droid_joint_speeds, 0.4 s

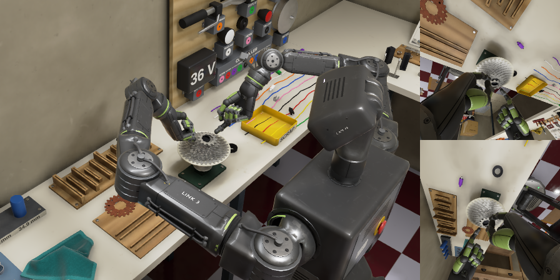R joints 97 66 -90 108 120 -62 152, 477 -162 215, 34 92 -20, -20 -14 -97, 0, tips 33 78 95, 29 110 122, 5 41 64, -10 37 59, -22 37 54. L joints 98 11 -95 60 138 -77 116, 496 -110 212, -38 -90 -20, 3 -23 97, 0, tips 32 -78 94, 29 -110 121, 5 -40 64, -10 -37 59, -22 -38 55. Torso joints 371. Base. Camera -211 768 1067, 47 -62 -63, -77 -64 5

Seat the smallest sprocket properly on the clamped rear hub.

[-0.04, -0.20, 0.01, -0.45, 0.31, -0.38, -0.73, 1.00, 0.000, 0.000, 0.000, 0.000, 0.000, 0.000, 0.000, 0.000, 0.000, 0.000, 0.000, 0.000, 0.000, 0.000, 0.000, 0.11, 0.29, -0.10, 0.65, -0.13, 0.60, 0.68, 1.00, 0.000, 0.000, 0.000, 0.000, 0.000, 0.000, 0.000, 0.000, 0.000, 0.000, 0.000, 0.000, 0.000, 0.000, 0.000, 0.002, 0.000, 0.000, 0.000]
